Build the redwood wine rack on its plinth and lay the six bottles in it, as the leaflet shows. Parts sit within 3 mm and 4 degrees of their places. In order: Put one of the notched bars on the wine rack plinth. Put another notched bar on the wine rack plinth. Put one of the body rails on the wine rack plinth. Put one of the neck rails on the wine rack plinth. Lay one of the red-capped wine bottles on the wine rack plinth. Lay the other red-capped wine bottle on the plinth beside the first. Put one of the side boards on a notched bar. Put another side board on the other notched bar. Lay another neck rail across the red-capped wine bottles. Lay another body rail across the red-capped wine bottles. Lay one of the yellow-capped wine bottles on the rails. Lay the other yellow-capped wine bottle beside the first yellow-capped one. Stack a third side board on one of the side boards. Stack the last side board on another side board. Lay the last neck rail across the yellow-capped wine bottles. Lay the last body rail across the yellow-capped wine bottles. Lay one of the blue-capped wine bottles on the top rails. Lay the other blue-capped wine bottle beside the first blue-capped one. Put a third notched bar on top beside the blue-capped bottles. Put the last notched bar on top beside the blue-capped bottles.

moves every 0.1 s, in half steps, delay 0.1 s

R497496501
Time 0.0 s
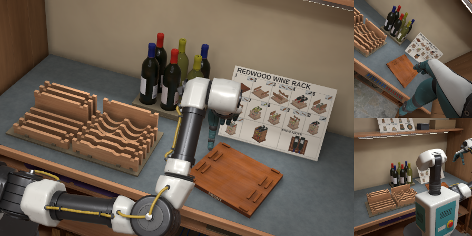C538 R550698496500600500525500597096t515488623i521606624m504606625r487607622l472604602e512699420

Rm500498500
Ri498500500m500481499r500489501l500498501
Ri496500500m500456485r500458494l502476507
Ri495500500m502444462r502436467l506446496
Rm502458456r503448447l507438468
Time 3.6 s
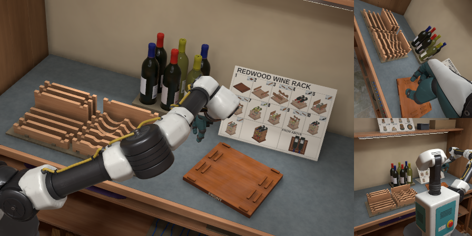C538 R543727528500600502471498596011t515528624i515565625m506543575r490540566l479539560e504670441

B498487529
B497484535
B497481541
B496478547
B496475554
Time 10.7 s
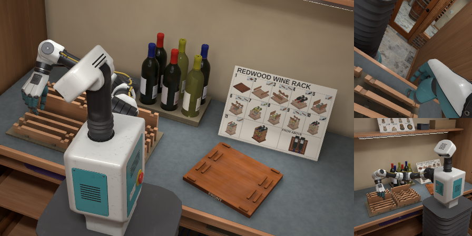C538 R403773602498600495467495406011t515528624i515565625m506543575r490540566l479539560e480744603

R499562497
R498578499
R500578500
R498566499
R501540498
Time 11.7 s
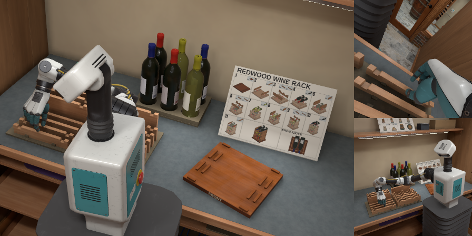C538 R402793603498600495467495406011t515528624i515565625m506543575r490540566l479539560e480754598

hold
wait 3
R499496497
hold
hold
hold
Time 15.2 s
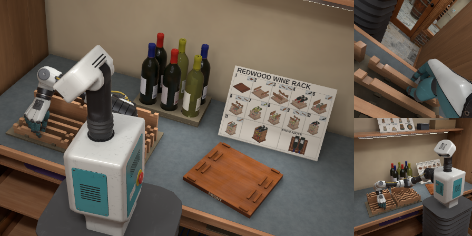C538 R402802603498600495468495406002t515535624i516559625m506544568r490540560l480539555e478759595

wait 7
R501480498
R501462498
R497436498500502500500
R491420499499504502500
R483404500496506502500
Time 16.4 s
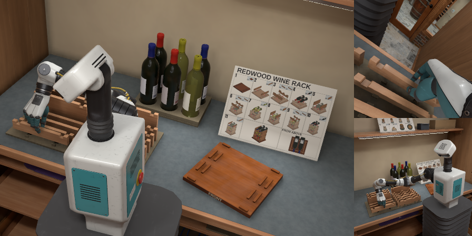C538 R402794603498600495467495406002t515535624i516559625m506544567r490540560l480538555e479757597

R474396502495508504500
R470394502493510503500
R470398502491510503500
R478410500491510503500
R489428498492508504500
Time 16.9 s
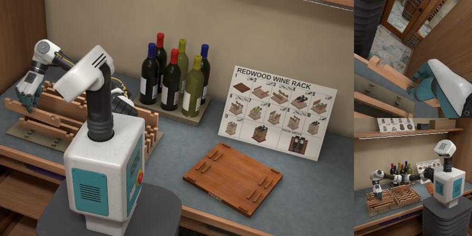C538 R395771604495599490461489409002t515535624i516559625m506544567r490540560l480538555e473749600

R498456499495504504500
hold
hold
R501498496
hold
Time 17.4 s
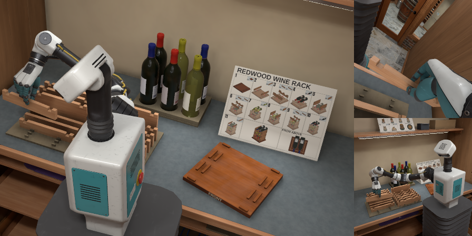C538 R394764604493599487459485410002t515535624i516559625m506544567r490540560l480538555e472746601

B500500499
B500500494
B500500488
B500500481
B500500474
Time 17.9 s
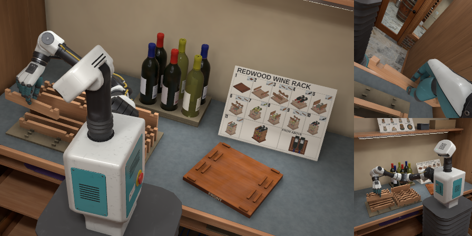C538 R397764605493599487457485411002t515535624i516559625m506544567r490540560l480538555e474746601

B500500468
B500499462
B500499456
B499500450
B499500444
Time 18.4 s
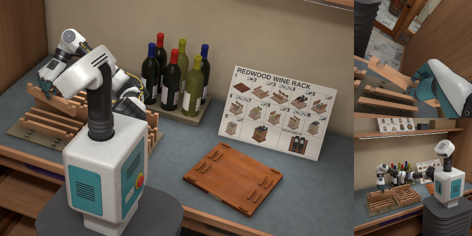C538 R415764615491599488445485418002t515535624i516559625m506544567r490540560l480538555e489746601

B500499440
B500499434
B500500430
B499500426
B499499423
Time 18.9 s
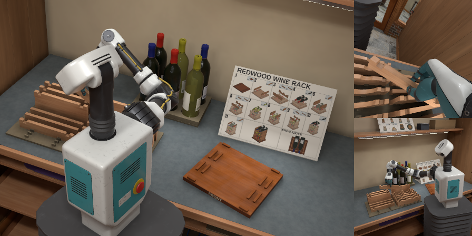C538 R448764626489599490428485433002t515535624i516559625m506544567r490540560l480538555e516746596

B499499421
B500500417
B500500414
B500499413
B500499411
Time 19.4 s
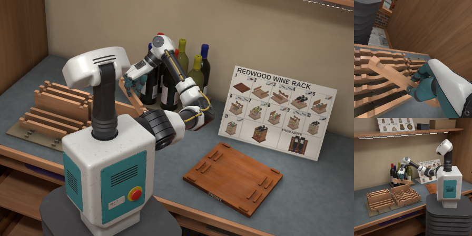C538 R492764628486599494411485457002t515535624i516559625m506544567r490540560l480538555e548746580

B499499411
B499499411
B499499412
B500500412
B500500414
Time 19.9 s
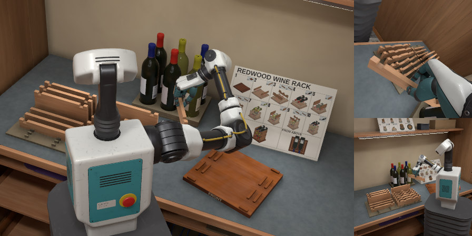C538 R540764616485599499402485488002t515535624i516559625m506544567r490540560l480538555e577746552

B500500416
B499499419
B499499421
B500499425
B500500427
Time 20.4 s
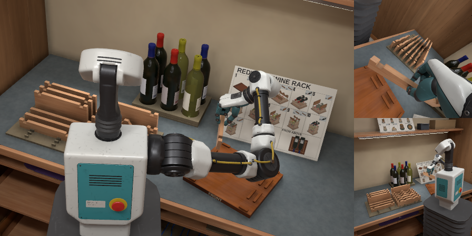C538 R577764592485599503403485517002t515535624i516559625m506544567r490540560l480538555e594746519

B500500431
B499500436
B499499442
B500499447
B500500453
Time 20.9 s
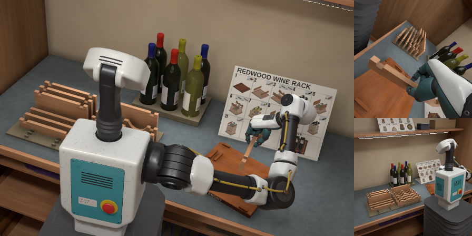C538 R601764565487599507409485539002t515535624i516559625m506544567r490540560l480538555e600746490

B500500458
B500500465
B500500470
B500500477
B500499484
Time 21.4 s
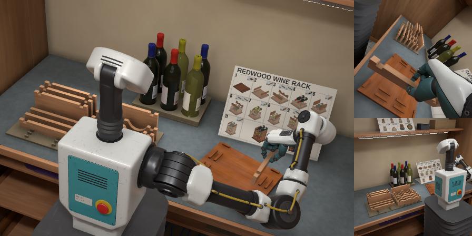C538 R611764548488599508415485551002t515535624i516559625m506544567r490540560l480538555e600746472

B500499491
hold
hold
hold
R498512503
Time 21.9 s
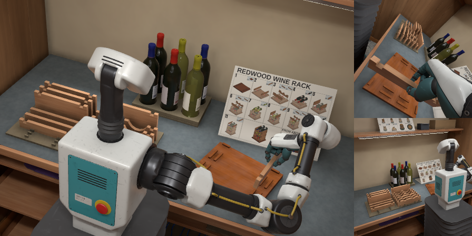C538 R613764545488599509417485553002t515535624i516559625m506544567r490540560l480538555e600746468

R499532509502502501500
R500560517502502504500
R502576523506504506500
R501592527506504509500
R501596527506506509500
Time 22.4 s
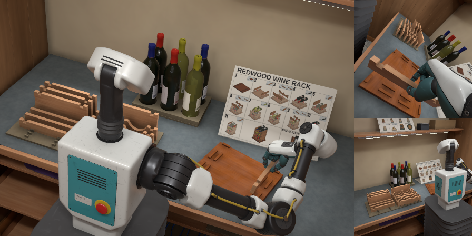C538 R614776549485598511418481554002t515535624i516559625m506544567r490540560l480538555e598751471

R500586524506504509500
R502568518506504506500
R501538510505502503500
hold
hold
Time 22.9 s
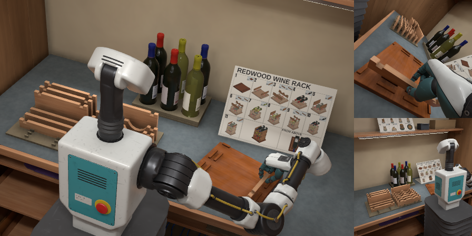C538 R614793554479597516421474556002t515535624i516559625m506544567r490540560l480538555e593760476

hold
hold
hold
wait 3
R498506499
R498518499
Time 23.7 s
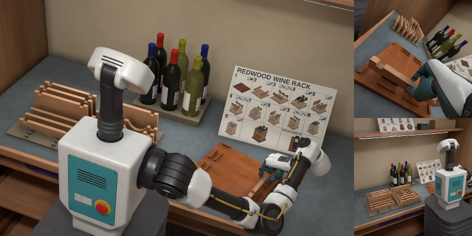C538 R614793554479597516421474556002t515535624i516559625m506544567r490540560l480538555e593760476

R498522499
R498516499
R498508499
R497504498
R496500495
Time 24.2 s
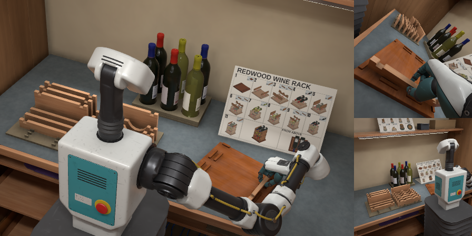C538 R614798554479597516421474556002t515535624i516559625m506544567r490540560l480538555e592761477

R498498492
R498498492497500498500
R496498495494500494500
R490498501490500486500
R488500504486500481500
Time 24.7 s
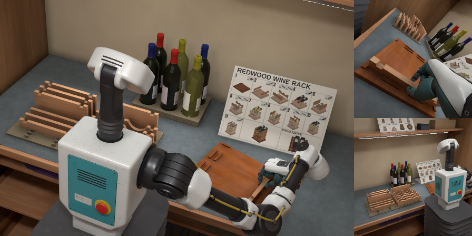C538 R614799552482597514421477556002t515535624i516559625m506544567r490540560l480538555e592761477

R487504508486500478500
R489504509485500480500
R491502506490502486500
hold
hold
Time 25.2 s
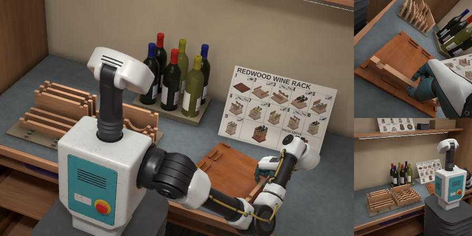C538 R613800554496600503419495558001t515535624i516559625m506544567r490540560l480538555e588765479

hold
Rt501505499i501495499l500500501
Rt500499500i500499500l500500501
Rt500498500i500502500l501500500
Rt500496500i499504500l501500500
Rt500496500i499505500
hold
Rt500498500m500500502r500500502l500500501
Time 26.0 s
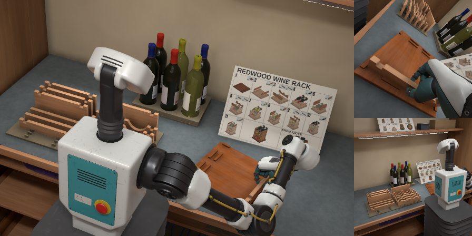C538 R613800554496600503419495558007t515531624i515563626m506544567r490540560l480538556e588765479

Rm500499504r500501503l500500503
Rt500499500m500498504r500500504
Rm500499504r500501503l500501503
Rr500500502
Rr500500502
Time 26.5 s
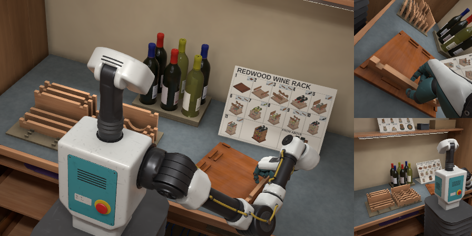C538 R613800554496600504419494558010t515529624i515565626m506542572r490540564l479539559e588765479

Rm500501502r500500502
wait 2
R498480499m500501501
R497458498
R499432490500498500500
R502414482
